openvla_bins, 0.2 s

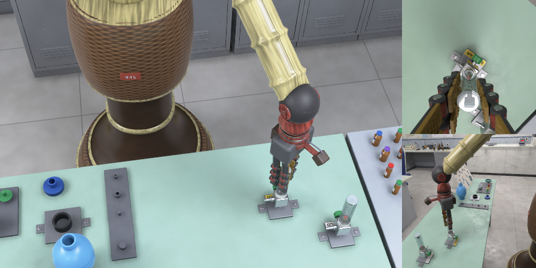R 198 103 1518, 0 60 80, 69 -58 43, 25. Camera 2202, 0 -59 -81

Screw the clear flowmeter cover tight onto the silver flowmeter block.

128 128 128 128 129 129 77
